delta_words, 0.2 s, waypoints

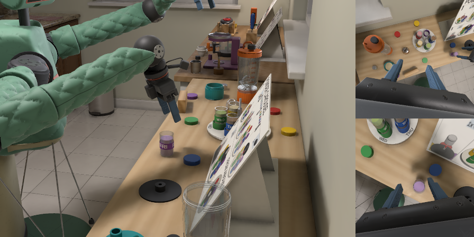R -20 445 1184, 29 95 14, 45 0 -90, 66. L 102 170 1554, 31 91 -27, -66 0 -75, 61. Camera 575, 0 36 93, 100 0 0

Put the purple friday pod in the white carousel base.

R left 15 down 17 near 15 tipaway 0 L right 1 down 1
